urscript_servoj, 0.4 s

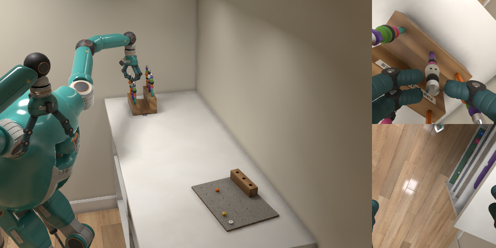R joints 170 100 -90 121 140 -116 4, 278 -284 1166, -1 0 -100, 47 88 0, 126, tips 0 -75 146, 12 74 147, -12 74 147. L joints 97 143 -104 60 -59 86 95, 64 792 968, 0 0 -100, -94 34 0, 21, tips 0 19 130, 12 -19 131, -12 -19 131. Torso joints 392. Base. Camera 1033 -1269 1772, -27 86 -43, 95 30 0
servoj([2.9620, 1.7396, -1.5786, 2.1109, 2.4448, -2.0228, 0.0715]) # right
rq_move(0) # right
set_thumb([0.000, -0.075, 0.146]) # right
set_index([0.012, 0.074, 0.147]) # right
set_middle([-0.012, 0.074, 0.147]) # right
servoj([1.6986, 2.4937, -1.8159, 1.0422, -1.0351, 1.4926, 1.6550]) # left
rq_move(212) # left
set_thumb([0.000, 0.019, 0.130]) # left
set_index([0.012, -0.019, 0.131]) # left
set_middle([-0.012, -0.019, 0.131]) # left
set_torso([0.392])
set_base([0.000, 0.000, 0.0000])

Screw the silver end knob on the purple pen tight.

servoj([1.6259, 2.4938, -1.8270, 1.0591, -0.9632, 1.4533, 2.0481]) # left
rq_move(237) # left
set_thumb([0.000, 0.014, 0.130]) # left
set_index([0.012, -0.012, 0.131]) # left
set_middle([-0.012, -0.012, 0.131]) # left
